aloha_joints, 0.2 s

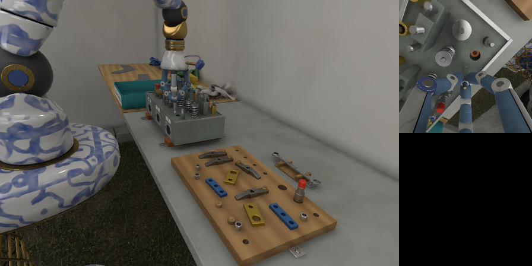R joints -7 20 20 112 -9 50 -154, 438 167 126, 0 0 -100, -100 -9 0, 8, tips 0 -12 146, 10 5 146, -11 6 147. Torso joints 514. Base. Camera 163 -577 354, 41 82 -41, 90 -43 4
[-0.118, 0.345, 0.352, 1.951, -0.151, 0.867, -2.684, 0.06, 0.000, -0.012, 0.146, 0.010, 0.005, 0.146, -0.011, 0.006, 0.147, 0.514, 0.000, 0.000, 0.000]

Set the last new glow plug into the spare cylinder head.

[-0.126, 0.349, 0.344, 1.948, -0.150, 0.864, -2.645, 0.00, 0.000, -0.002, 0.141, -0.004, 0.000, 0.139, 0.001, -0.005, 0.138, 0.514, 0.000, 0.000, 0.000]
